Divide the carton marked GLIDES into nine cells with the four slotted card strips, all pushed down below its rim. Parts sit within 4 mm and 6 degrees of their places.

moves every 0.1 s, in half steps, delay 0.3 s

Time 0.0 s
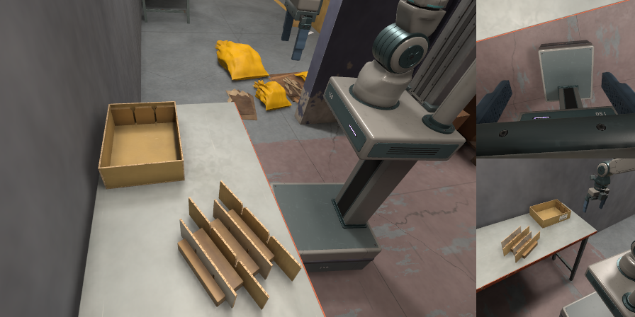C544 R539565419500600500490500599110e615469441

hold
B505500500
B517500500
B534500500
B548500500
B555500500
B554500500
B546500500
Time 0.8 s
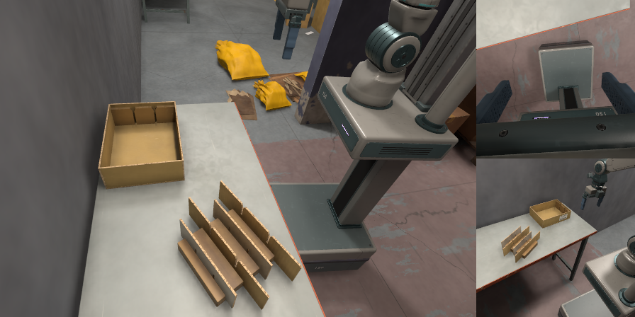C544 R530564418500600500489500599110e609469441

B533500500
B516500500
hold
hold
hold
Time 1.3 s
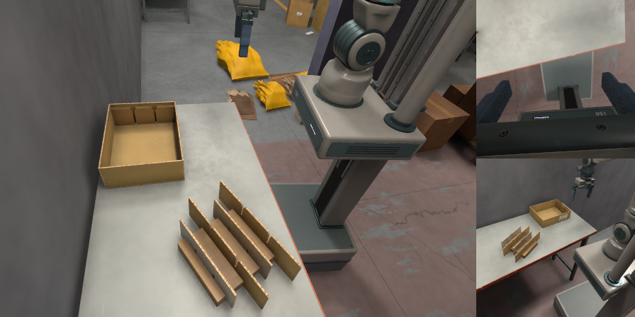C544 R506565415501600500490500599110e584469438

hold
hold
hold
R506506479500506500460
R511514455500512500460
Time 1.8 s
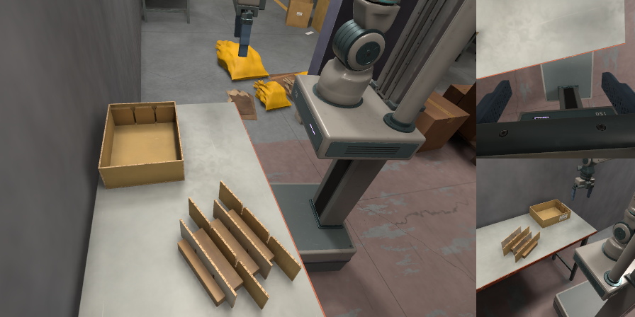C544 R507565415500600500490500599110e583469438

R519524428500518500460
R524528411500522500460
R527532400500526500500
R526534397500526500500
R528534398500526500500
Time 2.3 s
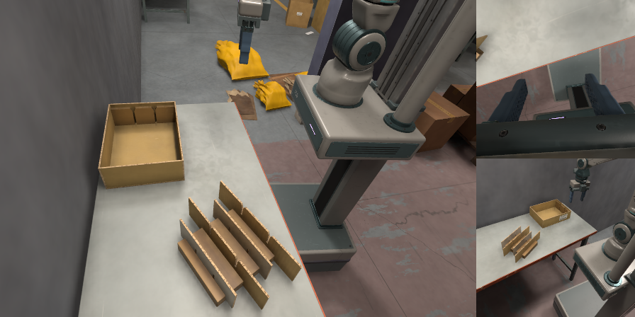C544 R510568405500600500499500600056e582470437

R528532398498526501500
R528532398498528501500
R526532395498528499500
R526532395500528500500
R528534398500526500500
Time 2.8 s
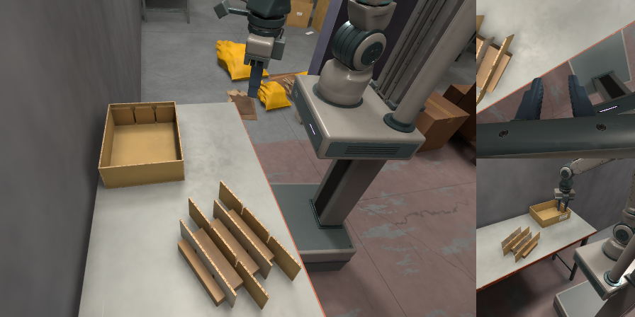C544 R517577378500600500523500597030e572471430

R528534398499526502500
R528534398498528501500
R528534398498528499500
R528534398498528499500
R525538399500528500500
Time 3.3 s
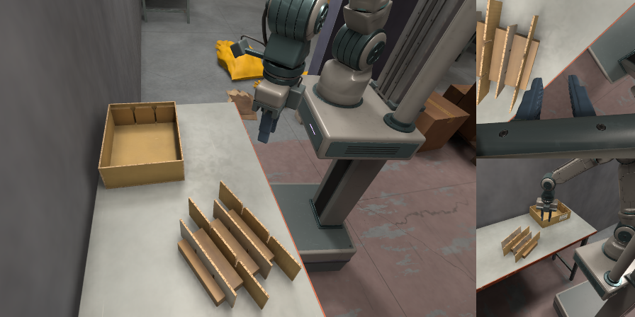C544 R523584354500600501544499590030e562477416

R522542402499528502500
R517552413499528502500
R512558429498528501500
R504554457498522499500
R498540485498514499500
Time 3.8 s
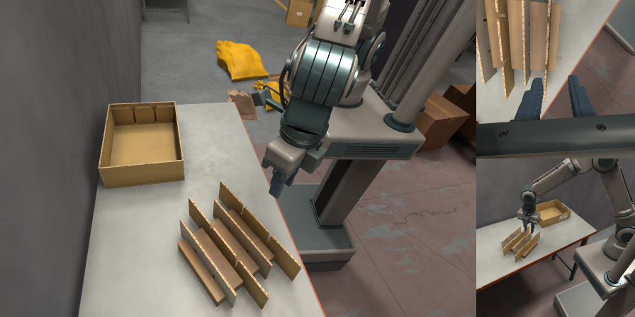C544 R531595325500600501567500574030e557488396

R494522500
hold
R499500502500500500500
hold
R499502504
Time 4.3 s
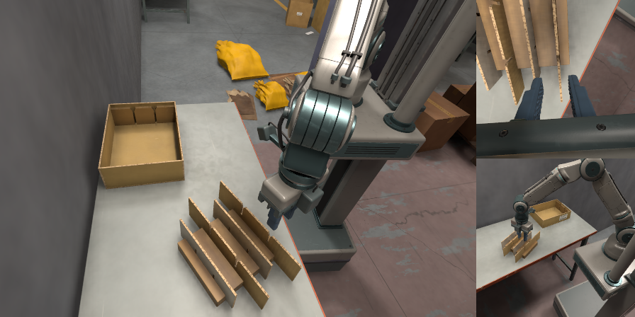C544 R531606317500600500577500564030e555496385

R490516514
R479536529
R468558545
R464574552
R471582542498500499500e460530495
